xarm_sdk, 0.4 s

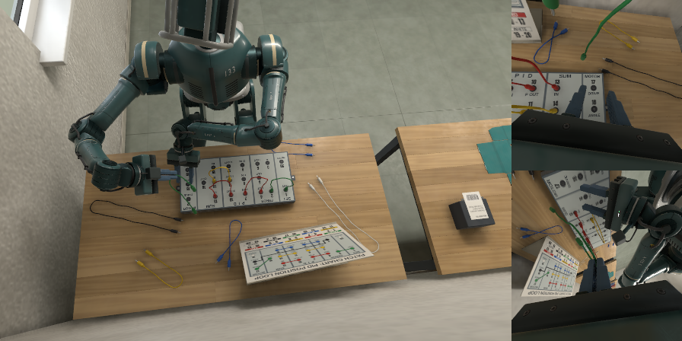R 461 -147 367, -20 62 -76, -97 -2 24, 3. L 410 -145 164, 63 -13 -77, -22 -98 -1, 38. Base. Camera 782 43 1243, -33 8 -94, 11 99 4
right.set_servo_cartesian([461.0, -146.9, 366.9, 162.2, 37.0, -100.0])
right.set_gripper_position(26)
left.set_servo_cartesian([410.1, -144.6, 164.0, -179.1, -39.8, -13.0])
left.set_gripper_position(294)
base.move(0.0, 0.0, 0.0)

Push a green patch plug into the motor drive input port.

right.set_servo_cartesian([458.2, -147.5, 367.0, 160.4, 36.7, -102.1])
right.set_gripper_position(48)
left.set_servo_cartesian([414.8, -146.3, 156.3, -179.2, -40.0, -13.1])
base.move(0.0, 0.2, 0.0)
